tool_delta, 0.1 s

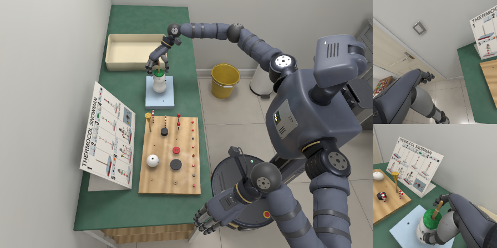R -78 916 914, 10 93 -36, -93 -4 -36, 72, tips 15 3 124, 24 90 125, 7 90 125, -10 40 66, -21 39 59. L 138 741 170, 0 100 0, 88 0 48, 96, tips 15 12 123, 21 -106 124, 4 -106 125, -13 -107 122, -28 -104 102. Base. Camera 1090, 6 84 54, 100 -7 0

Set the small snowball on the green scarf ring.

R506502473500500500508t500495500i500506500m500506500r500500500l501500500 L500500500
